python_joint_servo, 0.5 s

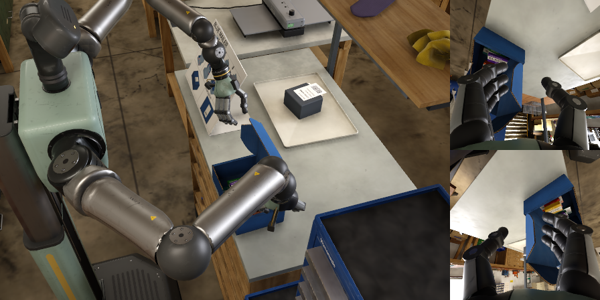R joints 109 63 -111 105 -58 13 -12, 573 -274 207, 24 37 -90, -85 53 -1, 59, tips 0 -39 145, 23 38 146, 0 37 146, -23 37 147. L joints 119 43 -125 110 -43 10 11, 571 131 210, 23 -37 -90, 85 53 0, 58, tips 0 38 145, 23 -37 146, 0 -37 147, -23 -38 147. Torso joints 808. Base. Camera 204 -969 1225, 20 67 -72, 96 -29 -1
right.servo_j([1.905, 1.096, -1.941, 1.834, -1.014, 0.231, -0.214])
right.gripper.move(0.059)
right.move_thumb(0.000, -0.039, 0.145)
right.move_index(0.023, 0.038, 0.146)
right.move_middle(0.000, 0.037, 0.146)
right.move_ring(-0.023, 0.037, 0.147)
left.servo_j([2.073, 0.744, -2.187, 1.928, -0.745, 0.176, 0.197])
left.gripper.move(0.058)
left.move_thumb(0.000, 0.038, 0.145)
left.move_index(0.023, -0.037, 0.146)
left.move_middle(0.000, -0.037, 0.147)
left.move_ring(-0.023, -0.038, 0.147)
torso.move(0.808)
base.move(0.000, 0.000, 0.000)

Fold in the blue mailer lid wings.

right.servo_j([1.908, 0.689, -2.091, 1.246, -1.140, 0.708, -1.010])
right.move_middle(0.000, 0.038, 0.146)
right.move_ring(-0.023, 0.038, 0.147)
left.servo_j([1.979, 0.472, -2.200, 1.388, -0.825, 0.712, -0.572])
left.gripper.move(0.059)
left.move_thumb(0.000, 0.039, 0.145)
left.move_index(0.023, -0.038, 0.147)
left.move_middle(0.000, -0.038, 0.147)
